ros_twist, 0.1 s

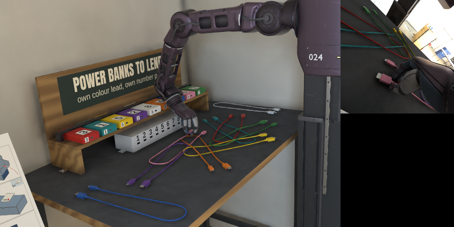R 42 -508 852, 0 0 -100, 9 100 0, 14, tips 12 27 105, 20 52 105, 5 56 104, -8 34 56, -18 33 50. Base. Camera 1119 243 1322, -76 -59 -29, -59 80 -9

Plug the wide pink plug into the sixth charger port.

twist: {linear: {x: 0.000, y: 0.000, z: 0.000}, angular: {x: 0.00, y: 0.00, z: 0.00}}
gripper: {position: 0.009}
thumb: {thumb_x: 0.000, thumb_y: 0.010, thumb_z: 0.000}
index: {index_x: 0.000, index_y: 0.000, index_z: 0.000}
middle: {middle_x: 0.000, middle_y: 0.014, middle_z: 0.008}
ring: {ring_x: 0.000, ring_y: 0.000, ring_z: 0.000}
little: {little_x: 0.000, little_y: 0.000, little_z: 0.000}
cmd_vel: {linear: {x: 0.000, y: 0.000}, angular: {z: 0.00}}
